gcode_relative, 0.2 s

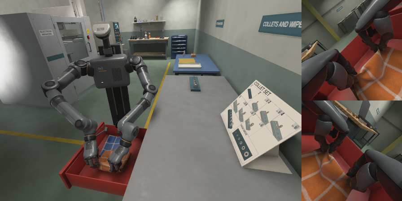R 679 -88 764, 17 4 -99, 99 1 17, 0, tips 16 34 123, 24 48 124, 6 51 124, -14 43 57. L 722 16 763, 11 -14 -98, -74 65 -17, 0, tips 17 -36 123, 24 -51 125, 6 -50 122, -14 -43 56. Base. Camera 1229 161 1430, -87 12 -48, 16 99 -5

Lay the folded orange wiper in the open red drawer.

T1 G91 G1 X16.5 Y-6.1 Z-16.9 A-0.2 B-2.0 C-0.4 S0.0
T2 G91 G1 X16.4 Y-6.0 Z-15.8 A-1.3 B-1.5 C0.4 S0.0
